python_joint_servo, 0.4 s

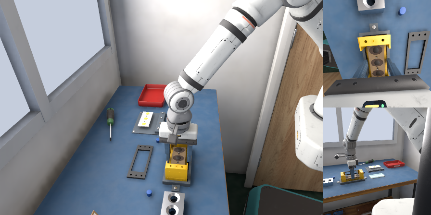R joints -38 45 96 0 40 -69, 514 348 838, 0 -1 -100, 96 29 0, 56. Torso joints 493. Camera 318 852 1371, 38 -76 -54, -90 -43 -3
arm.servo_j([-0.656, 0.777, 1.671, -0.006, 0.699, -1.200])
arm.gripper.move(0.056)
torso.move(0.493)

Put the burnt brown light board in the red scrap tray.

arm.servo_j([-0.656, 0.778, 1.669, -0.006, 0.699, -1.201])
arm.gripper.move(0.042)
